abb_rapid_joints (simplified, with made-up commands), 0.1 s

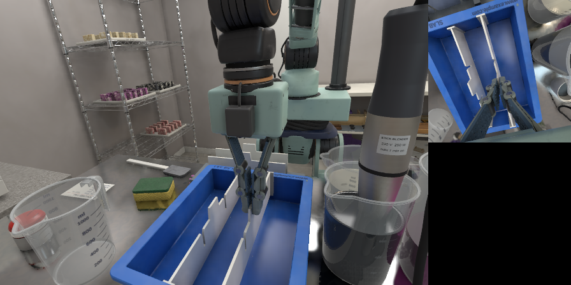R joints -7 48 -16 72 13 62 -10, 639 -21 109, 0 0 -100, 0 100 0, 3. Torso joints 431. Base. Camera 931 62 334, -84 -40 -37, -40 91 -9
MoveAbsJ [-7.4,47.9,-16.1,71.8,13.3,62.3,-9.6], v10, fine, tool0;
g_MoveTo 3.0;
Set_torso [431.3];
Set_base [0.0,0.0,0.0];

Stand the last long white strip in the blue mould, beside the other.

MoveAbsJ [-8.0,48.6,-16.9,72.6,14.3,60.9,-10.2], v100, fine, tool0;
g_MoveTo 0.0;
Set_torso [430.3];
Set_base [-0.1,0.1,0.0];
